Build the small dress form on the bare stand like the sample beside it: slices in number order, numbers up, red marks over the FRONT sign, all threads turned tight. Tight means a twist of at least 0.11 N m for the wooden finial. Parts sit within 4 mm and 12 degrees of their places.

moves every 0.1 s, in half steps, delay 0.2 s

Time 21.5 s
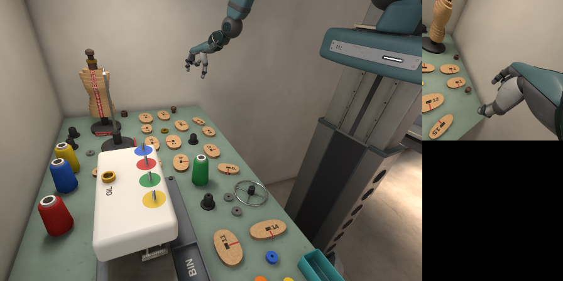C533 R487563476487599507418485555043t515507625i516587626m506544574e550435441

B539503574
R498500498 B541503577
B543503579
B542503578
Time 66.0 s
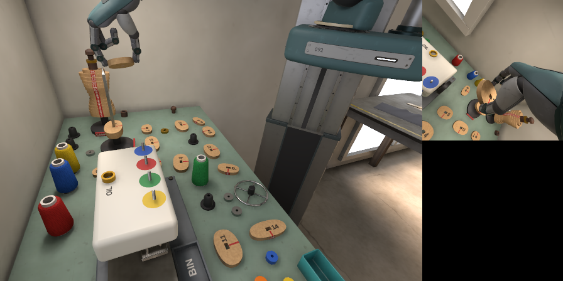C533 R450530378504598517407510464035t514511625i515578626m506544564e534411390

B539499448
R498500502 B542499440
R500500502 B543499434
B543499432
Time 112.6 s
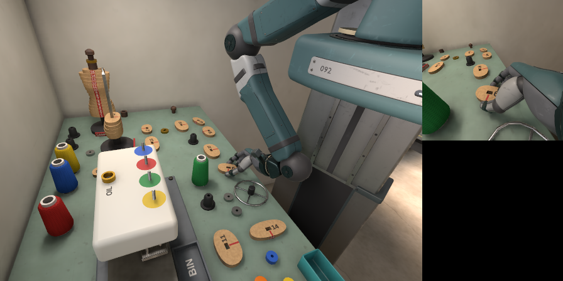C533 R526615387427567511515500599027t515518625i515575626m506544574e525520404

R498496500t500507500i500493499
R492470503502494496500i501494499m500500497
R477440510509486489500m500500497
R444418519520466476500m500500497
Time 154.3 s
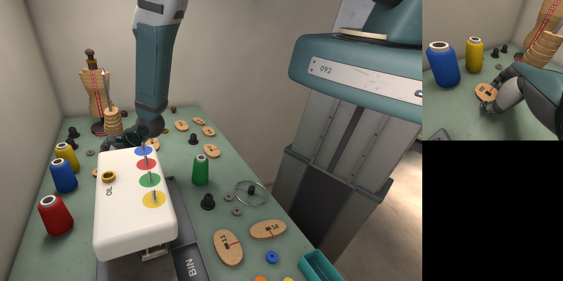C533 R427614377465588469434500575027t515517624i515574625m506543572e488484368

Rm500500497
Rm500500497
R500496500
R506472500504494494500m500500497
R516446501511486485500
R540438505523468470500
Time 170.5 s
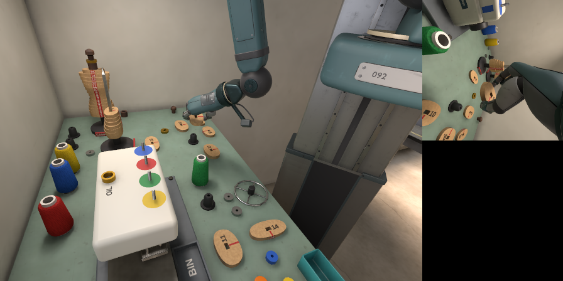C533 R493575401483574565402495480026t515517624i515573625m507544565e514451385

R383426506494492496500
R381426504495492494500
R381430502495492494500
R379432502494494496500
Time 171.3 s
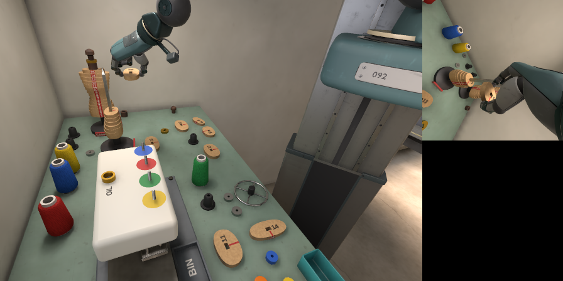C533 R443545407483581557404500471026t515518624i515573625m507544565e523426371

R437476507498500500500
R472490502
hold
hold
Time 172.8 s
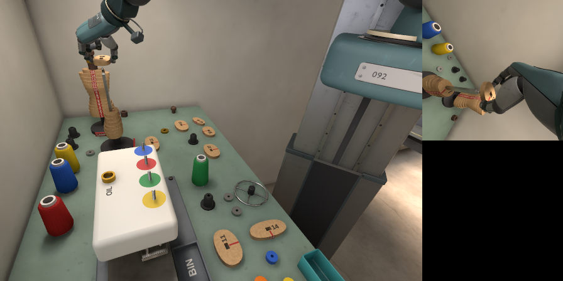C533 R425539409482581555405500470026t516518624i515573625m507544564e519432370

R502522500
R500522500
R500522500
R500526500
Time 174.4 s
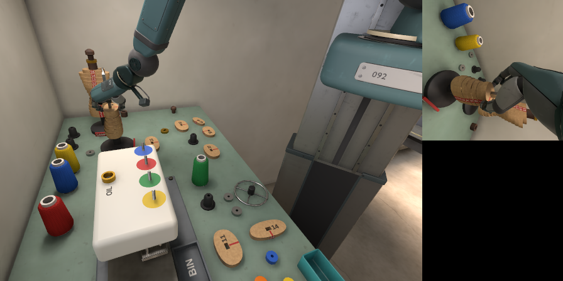C533 R425578409481580557405499469027t515517624i515573626m507544564e506460375

Rt500494500i500508500m500499504
Rt500497500i500506500m500500506
Ri500503500m500500506
Rm500500506
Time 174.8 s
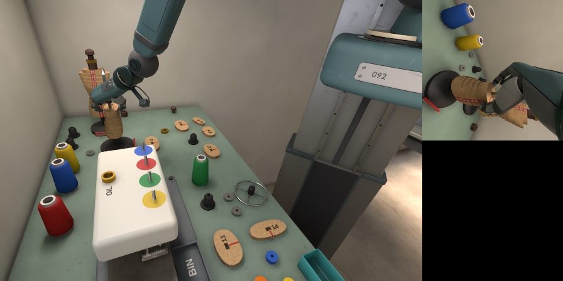C533 R425578409481580557405499469033t515513624i515578626m507544565e506460375

hold
Rm500500503
hold
hold
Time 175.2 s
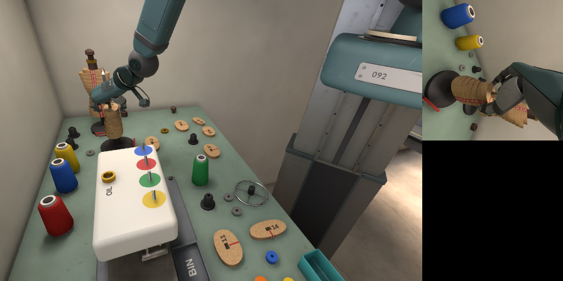C533 R425578409481580557405499469036t515512624i515581626m507543573e506460375

R509484485496500500500m500500501
R521470468490504497500t500497500i500503500
R540478453471518490500
R559500447451536482500t500498500
R566514455444550477500
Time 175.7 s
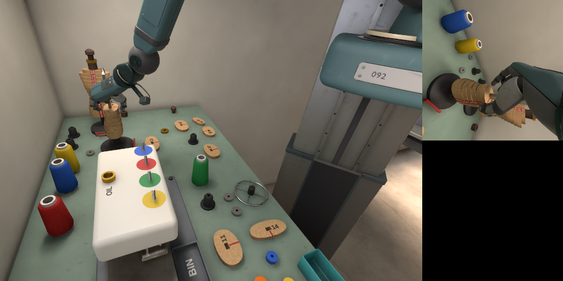C533 R427575406482582554405499470036t515512624i515582626m507544574e507455373

R567520467444558473500
R566522481448564472500
R563520491452568472500
R558518501458572472500
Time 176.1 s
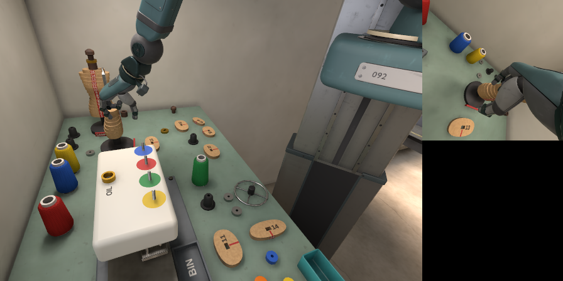C533 R441578395508597522400508501039t515510624i515584626m507544574e509449372

R553518508462574473500
R551516516468576473500
R550516522472576472500
R548514528476578472500
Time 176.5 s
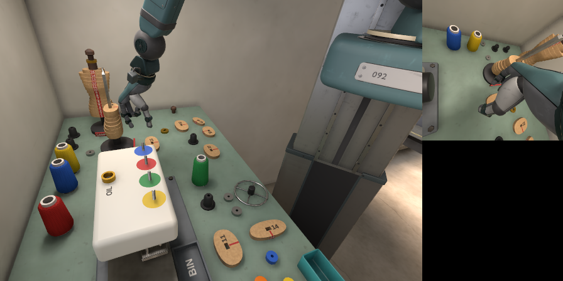C533 R454582393527594481416533544039t515510624i515584626m507544574e510449375

R546514532478578470500
R543514534482578470500
R543514536487578469500
R543512536489578467500
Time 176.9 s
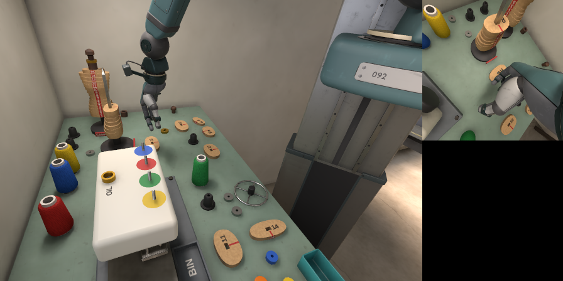C533 R464584397525582449460557572039t515510624i515584626m507544574e512453382

R546514532491578463500
R546514528495578461500
R544512522497576460500
R547508516502572456500
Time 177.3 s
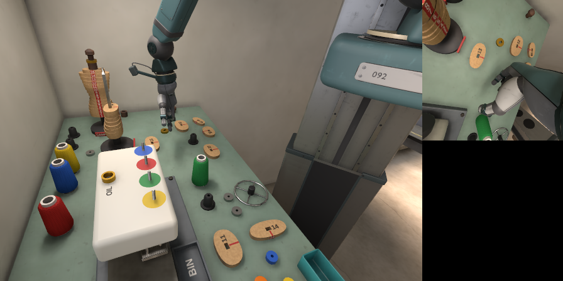C533 R473587403508573432518566573039t515510624i515584626m507544574e514459389

R545506512504568454500
R540502507505556460500
R530502502505542466500
R516500499504524480500
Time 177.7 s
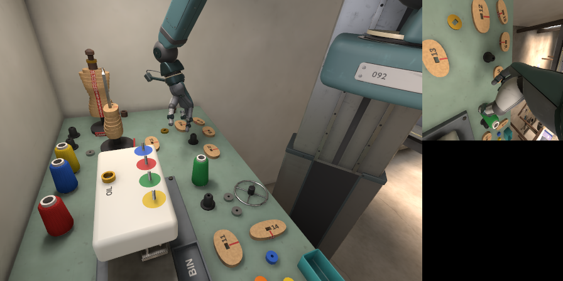C533 R483589408493572431570552548039t515510624i515584626m507544574e515466395

hold
hold
hold
B499500502
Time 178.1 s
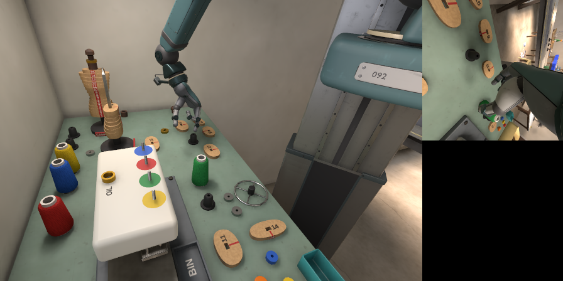C533 R487589408491575435586539533039t515510624i515584626m507544574e516469396

B495500511
B486500528
R500500500 B476499545
B470499556
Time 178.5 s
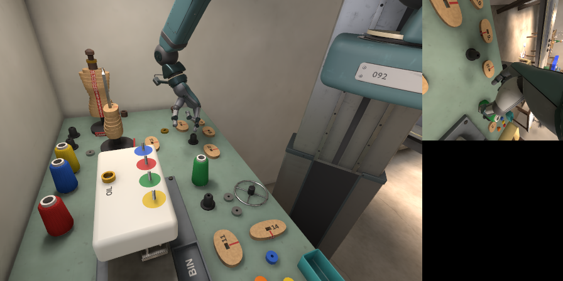C533 R486589407492575434585539534039t515510624i515584626m507544574e515469396

R502500500 B469498559
B471499555
B477499543
B486500525
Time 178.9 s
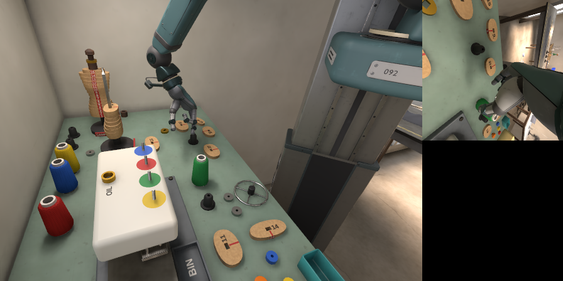C533 R485589401502575434579539547039t515510624i515584626m507544574e515469394

R500500502 B493500511
B489500505
B478500508
B464500512
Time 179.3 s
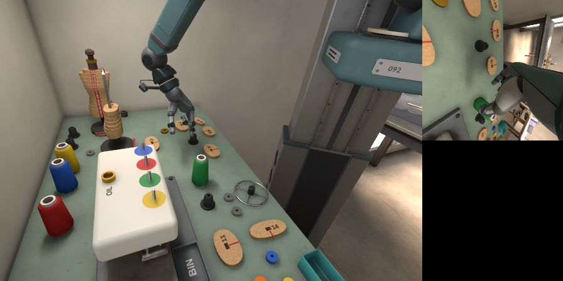C533 R485589398508575434575539554039t515510624i515584626m507544574e516469393

B452499515
B443499519
B438499520
B435499520
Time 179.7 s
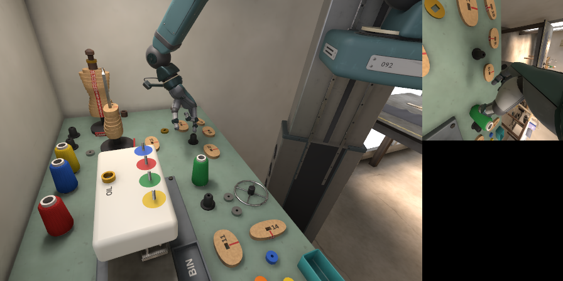C533 R488589407510575435573539556039t515510624i515584626m507544574e519469404

B435499521
B438499520
B444499518
B452499516
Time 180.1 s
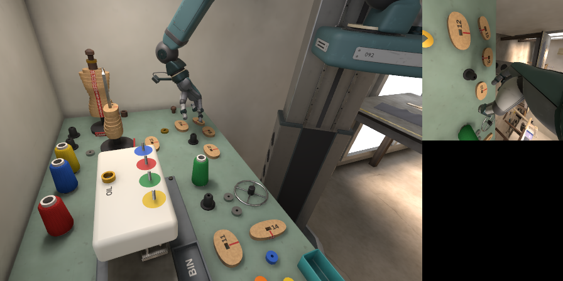C533 R492589427514575435569539560039t515510624i515584626m507544574e523469425

B463499512
B476500507
B489500503
hold
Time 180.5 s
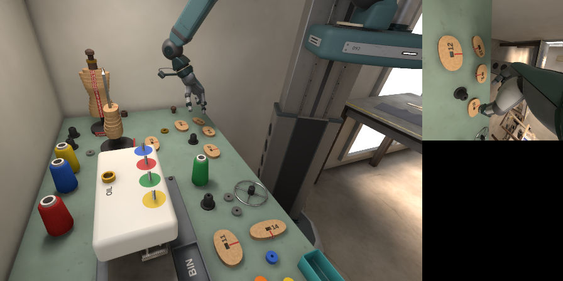C533 R495589442517575436566539564039t515510624i515584626m507544574e526469442

hold
hold
hold
hold
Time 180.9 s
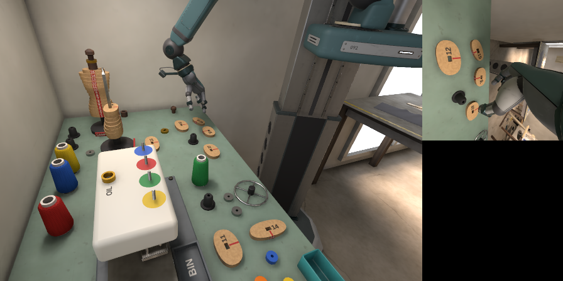C533 R495589444517575436566539564039t515510624i515584626m507544574e526469444

hold
R514520505507514491500
R527542512514528479500
R540566521523542468500
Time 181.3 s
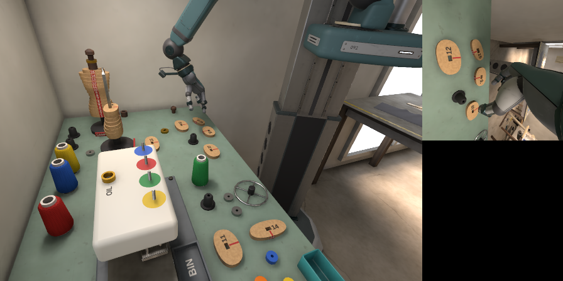C533 R495589444517575436566539564039t515510624i515584626m507544574e526469444

R546576524529548462500
R543572520527542466500
R533556515522530476500
R517532507511516487500
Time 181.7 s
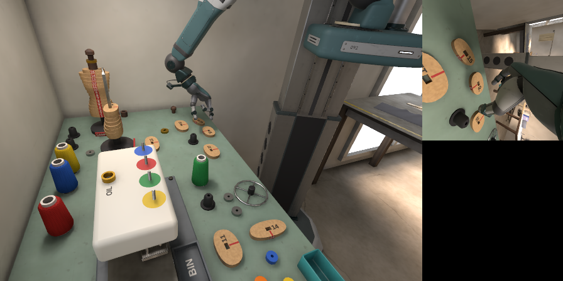C533 R502601448517580443587515547039t515510624i515584626m507544574e526485447

R506512500
hold
R500500498500500500500
hold
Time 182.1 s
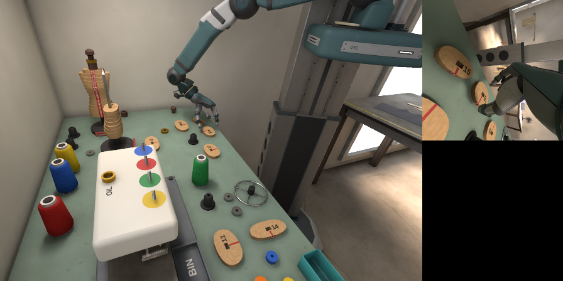C533 R507609450519583448594500535039t515510624i515584626m507544574e528497448

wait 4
R498500502
hold
hold
hold
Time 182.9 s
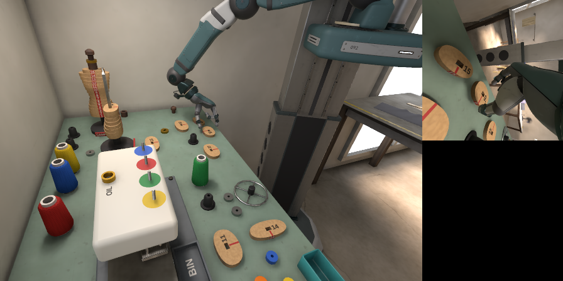C533 R507609450519583448594500535039t515510624i515584626m507544574e528497448

R500512500
R500524500t500506500i500496500
R502526500
R500522500i500496500
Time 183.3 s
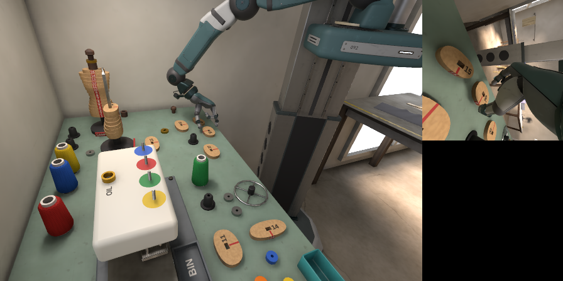C533 R506610450519583448594500535039t515510624i515584626m507544574e528498448

R500512500t500504500i500495500
Rt500503500i500495500
R500500500t500503500i500495500
Rt500499500i500499500
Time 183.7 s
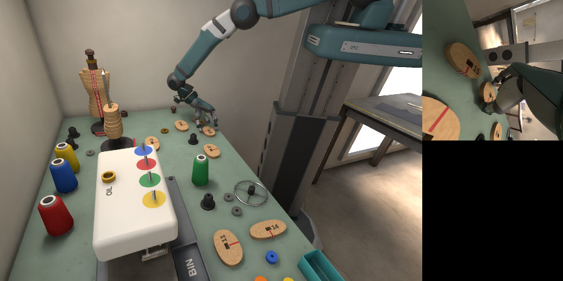C533 R507615450519583448594500535031t515515624i515580626m507544574e529504447

Rt501503500i501496500m500500499
Rt501506499i501493499m500500497
R498496500
R494472498496494506500t501508499i501493499m500500497
R486446495489486513500m500500497
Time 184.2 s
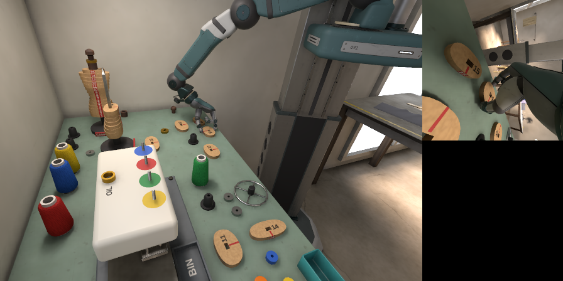C533 R507615450519583448594500535028t515516624i515576626m507544573e529504447

R473430490478470526500m500500497
R461430483471454538500m500500497
R453432480468444544500
R451438480470440546500i500493499m500500497
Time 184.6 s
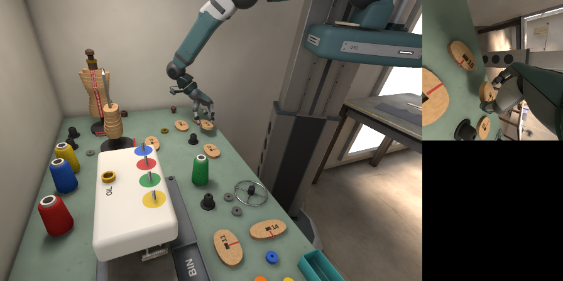C533 R502603448516580442586517548028t515517624i515576625m507544569e527490448

R451440480472436544500
R451440480476434542500
R449438480481432541500m500501498
R449436480485430541500
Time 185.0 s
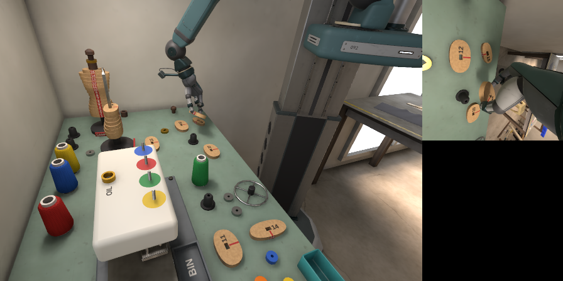C533 R492590444520572434547552571028t515517624i515576625m507544566e526469445

R449434480489430539500
R450432478493428540500
R448430478497428538500
R446428475501428536500
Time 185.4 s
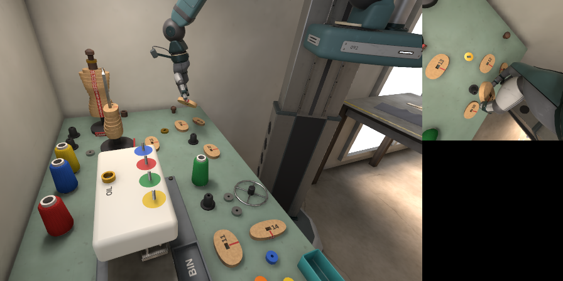C533 R482576439531573439491566575029t515517624i515576625m507545564e529454440

R444426473503426536500
R446426471507426535500
R448426472511428533500
R448428470515428533500
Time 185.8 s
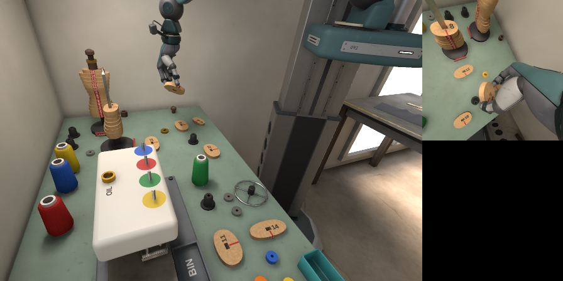C533 R470562435538583459438555555029t515517624i515576625m507545564e533442435

R450430470519428534500
R454432470521428534500
R458432470525430532500
R460434471527434532500
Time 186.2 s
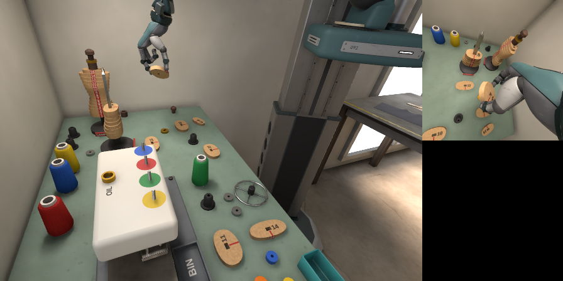C533 R459547430530595489407532518029t515517624i515576625m507545564e538433430

R468444475526446526500
R475458482520460520500
R487478489511478511500
R494492496504492504500
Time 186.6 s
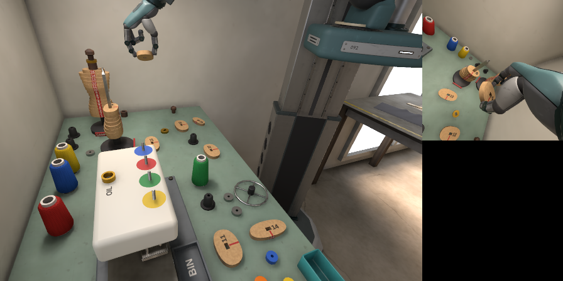C533 R451534426509598516403512480029t515517624i515576625m507545564e544426426

hold
hold
B501500499
B506500496
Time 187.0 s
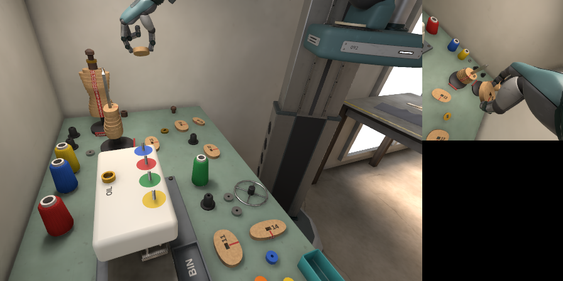C533 R449532425504598520404509474029t515517624i515576625m507545564e545425425

B516500489
B529499480
B540499472
B550499467
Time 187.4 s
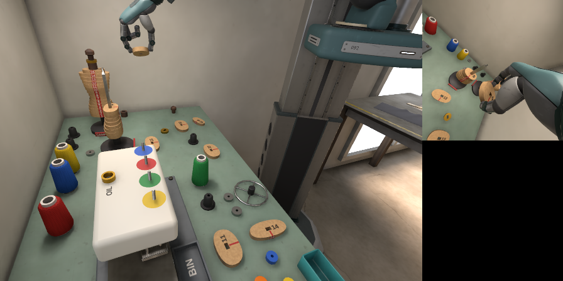C533 R449532425505598520403509476029t515517624i515576625m507545564e544425423

R500500500 B557498463
B563498457
B567497456
Rt499507499 B568497455
